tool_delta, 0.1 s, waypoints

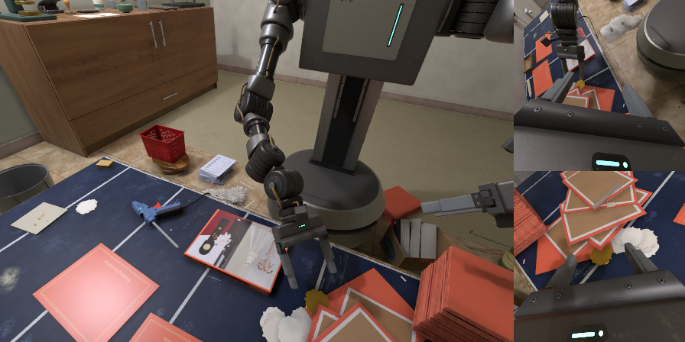R 138 502 285, 30 61 -74, -93 1 -37, 88. L 358 337 329, -67 65 37, 74 52 43, 88. Camera 572, 2 61 79, 100 -3 0

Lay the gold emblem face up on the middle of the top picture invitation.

R496501512499500500499 L501501501501500500500
